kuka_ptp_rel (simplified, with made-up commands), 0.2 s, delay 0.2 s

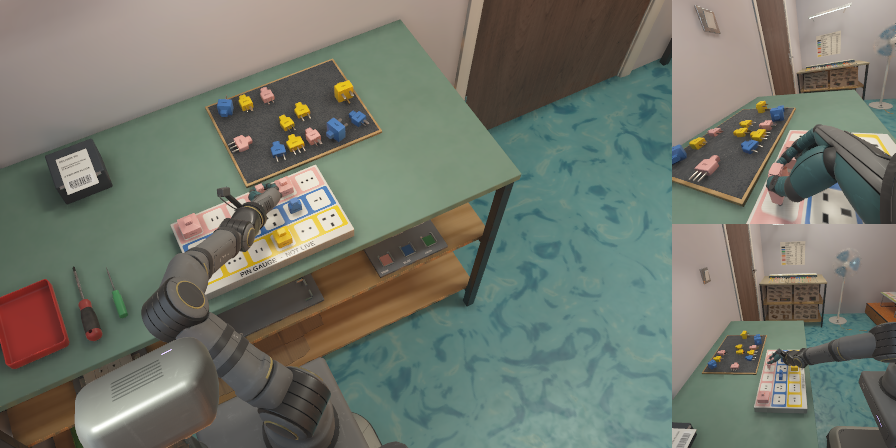R joints -40 53 -55 109 50 -9 74, 600 -143 82, 80 0 -59, -3 -100 -5, 4, tips 12 27 104, 14 52 105, 5 34 54. Torso joints 485. Base. Camera -311 66 1415, 48 -21 -85, -44 -90 -3

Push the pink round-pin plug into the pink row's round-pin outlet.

PTP_REL {A1 0.53, A2 0.92, A3 1.03, A4 -0.37, A5 0.28, A6 -0.73, A7 0.41}
GRIP(0.0)
